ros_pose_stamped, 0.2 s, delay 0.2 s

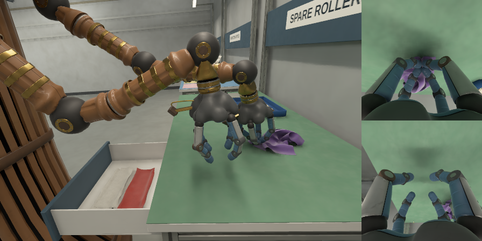R 721 -120 907, 14 0 -99, 71 70 10, 64, tips 0 -42 179, 42 0 179, 0 42 179, -42 0 179. L 899 75 839, 27 15 -95, -88 44 -18, 7, tips 0 15 176, 12 0 176, 0 -12 176, -12 1 175. Base. Camera 660 -610 1186, -9 93 -34, 100 7 -7
right_pose: {position: {x: 0.7214, y: -0.1200, z: 0.9071}, orientation: {x: 0.386, y: 0.920, z: 0.026, w: 0.063}}
right_gripper: {position: 0.0639}
right_thumb: {thumb_x: 0.0000, thumb_y: -0.0420, thumb_z: 0.1791}
right_index: {index_x: 0.0416, index_y: -0.0002, index_z: 0.1789}
right_middle: {middle_x: 0.0003, middle_y: 0.0416, middle_z: 0.1791}
right_ring: {ring_x: -0.0415, ring_y: 0.0000, ring_z: 0.1788}
left_pose: {position: {x: 0.8986, y: 0.0747, z: 0.8393}, orientation: {x: -0.531, y: 0.833, z: -0.011, w: 0.155}}
left_gripper: {position: 0.0073}
left_thumb: {thumb_x: 0.0000, thumb_y: 0.0147, thumb_z: 0.1765}
left_index: {index_x: 0.0122, index_y: -0.0003, index_z: 0.1757}
left_middle: {middle_x: -0.0001, middle_y: -0.0123, middle_z: 0.1756}
left_ring: {ring_x: -0.0122, ring_y: 0.0005, ring_z: 0.1749}
base: {forward: 0.0000, left: 0.0000, turn_left: 0.000}

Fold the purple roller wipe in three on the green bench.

right_pose: {position: {x: 0.7214, y: -0.1198, z: 0.9071}, orientation: {x: 0.386, y: 0.920, z: 0.026, w: 0.063}}
right_thumb: {thumb_x: 0.0000, thumb_y: -0.0420, thumb_z: 0.1790}
right_index: {index_x: 0.0424, index_y: 0.0000, index_z: 0.1788}
right_middle: {middle_x: 0.0002, middle_y: 0.0419, middle_z: 0.1792}
right_ring: {ring_x: -0.0416, ring_y: 0.0000, ring_z: 0.1788}
left_pose: {position: {x: 0.8980, y: 0.0749, z: 0.8413}, orientation: {x: -0.531, y: 0.833, z: -0.011, w: 0.155}}
left_gripper: {position: 0.0000}
left_thumb: {thumb_x: 0.0000, thumb_y: 0.0132, thumb_z: 0.1753}
left_index: {index_x: 0.0093, index_y: 0.0001, index_z: 0.1745}
left_middle: {middle_x: -0.0001, middle_y: -0.0096, middle_z: 0.1744}
left_ring: {ring_x: -0.0099, ring_y: 0.0002, ring_z: 0.1743}
base: {forward: 0.0000, left: -0.0001, turn_left: 0.000}
